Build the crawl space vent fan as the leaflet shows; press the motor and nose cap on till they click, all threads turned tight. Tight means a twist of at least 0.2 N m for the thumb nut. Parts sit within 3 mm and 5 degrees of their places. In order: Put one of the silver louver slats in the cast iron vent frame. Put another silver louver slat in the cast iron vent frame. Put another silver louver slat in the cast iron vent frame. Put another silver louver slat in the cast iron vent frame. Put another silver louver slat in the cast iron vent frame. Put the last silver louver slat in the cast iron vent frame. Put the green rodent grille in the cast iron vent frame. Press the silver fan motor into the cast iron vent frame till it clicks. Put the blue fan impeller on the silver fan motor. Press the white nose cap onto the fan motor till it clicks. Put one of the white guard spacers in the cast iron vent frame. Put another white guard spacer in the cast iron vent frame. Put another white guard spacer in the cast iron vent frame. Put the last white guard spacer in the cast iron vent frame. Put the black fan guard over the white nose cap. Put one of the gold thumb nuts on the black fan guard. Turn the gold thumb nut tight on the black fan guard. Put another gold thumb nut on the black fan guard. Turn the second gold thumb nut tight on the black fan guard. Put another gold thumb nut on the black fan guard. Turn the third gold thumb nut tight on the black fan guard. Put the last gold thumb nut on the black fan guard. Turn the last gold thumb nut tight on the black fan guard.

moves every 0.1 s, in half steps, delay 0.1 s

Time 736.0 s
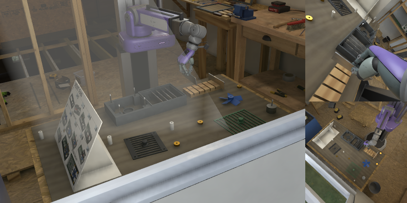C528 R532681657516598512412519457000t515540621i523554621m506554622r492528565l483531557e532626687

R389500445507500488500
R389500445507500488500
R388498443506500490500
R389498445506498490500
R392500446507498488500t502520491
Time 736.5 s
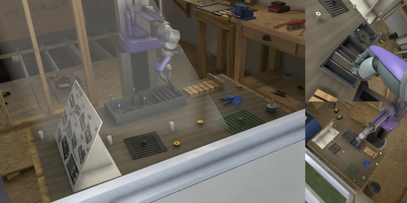C528 R503681642527594519415533459000t515540621i523554621m506554622r492528565l483531557e503625672

R401504450506500490500
R416508458505500493500
R446522475503500496500
R475532490
R493528499500500500500
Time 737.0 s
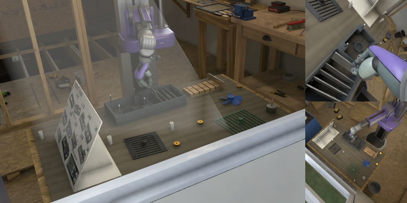C528 R480684630535590525419543461000t514540622i523554621m506554622r492528565l483531557e481626657

R498518501
R498510501
R498504501
Rt501519491
hold
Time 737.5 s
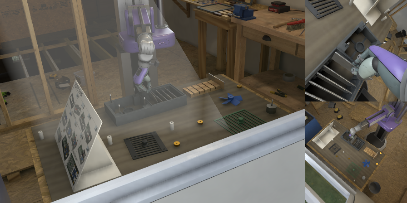C528 R479689630535590525419543461000t514540622i523554621m506554622r492528565l483531557e480630657

hold
R498500501497500499500
R499500503494500496500
R497502504
R499504503
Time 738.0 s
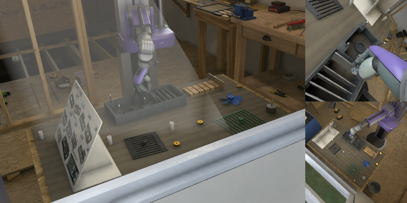C528 R479689630536590523419543460000t514540621i523554621m506554622r492528565l483531557e480631658

R501506502499500498500
R502506504
R504506503
R504506500
R504506500
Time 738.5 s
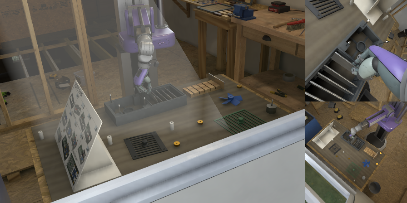C528 R480691631537590522420543459000t514540621i523554621m506554622r492528565l483531557e479632659

R503508501
R502508504497502499500
R503508505495502498500
R502508508495502498500
R501508506495504498500
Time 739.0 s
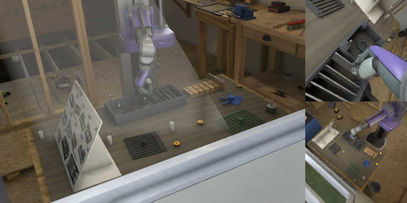C528 R481694631538590520419543459000t514540621i523554621m506554622r492528565l483531557e480634660

R503508505496504497500
R502504504496502497500
hold
hold
hold
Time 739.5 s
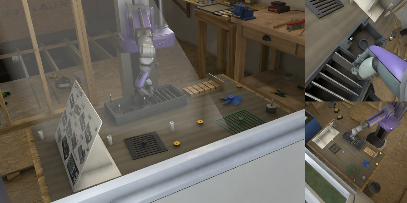C528 R482696632540590517419543459000t514540621i523554621m506554622r492528565l483531557e480636663

R499500503
R499502503
R499504503
R501504502
R502504504
R502506504
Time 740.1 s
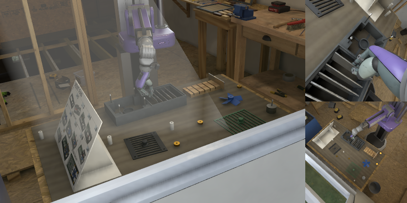C528 R482697632540590517419543460000t514540621i523554621m506554622r492528565l483531557e480637663

R502506504t500518492
R504506503
R504506503
R504508503
R501508502
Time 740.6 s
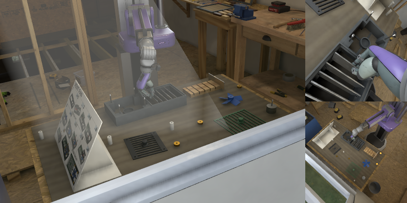C528 R483699632540590517419543460000t514540622i523554621m506554622r492528565l483531557e481638664

R501506502
R498498501
hold
hold
hold
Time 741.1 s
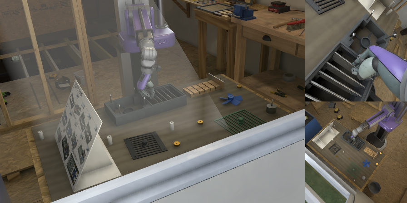C528 R483700633540590516419543459000t514540622i523553621m506553622r492528565l483531557e481639664

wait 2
Rt500514494i499493497m500493496
R498498501t500504498i500498499m500498499r500500499
R498496501t500499500i500501500m500501500r500500499
R497494499r499500500
R495490498m500501500r499500500
R491484500t500499500i500501501m500501500r500500499
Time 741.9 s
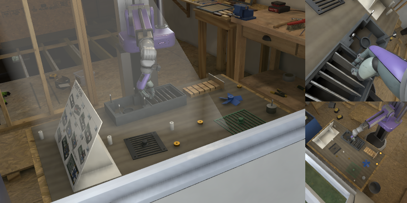C528 R483699632540590517419543460002t514538622i523555621m506555622r492528565l483531557e481639664

R488472497t500497500i500503501m500503500r500500499
R487460495t500495500i500506502m500505500r500500503l500500502
R496452502498502501500t501496500m500505500l500500509
R517452512497502504500i500504501m500504501r499502509l500500506
R559466530497500508500l500501509
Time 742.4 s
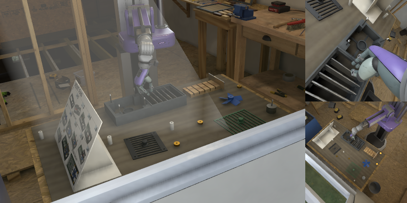C528 R481691632540590516419543460011t514534622i523560622m506559622r492528567l483531559e479632663

R595486545496498511500r500501505l500501506
R612496557495500513500r500501503l500501506
R615498560495500513500r500501503
R615498558494500512500
R616498557494500512500l500501502
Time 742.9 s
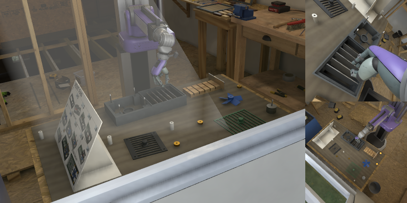C528 R504687644530595512415532458013t515533622i523562623m506562623r492531577l482532568e503629676

R616498557494500512500
R615498558497500512500
R614500556497500512500
R615500555497500512500
R616500557496500511500
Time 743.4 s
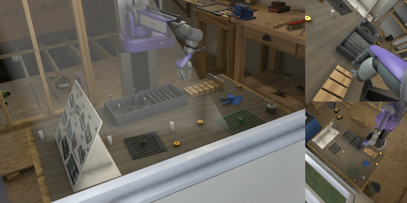C528 R535686659517598506412518457014t515533622i523562623m506562623r491531578l482532570e534631691

R616500557496500511500
R614498556497500512500
R611500555497500512500
R599508548496500511500
R579516540497500508500
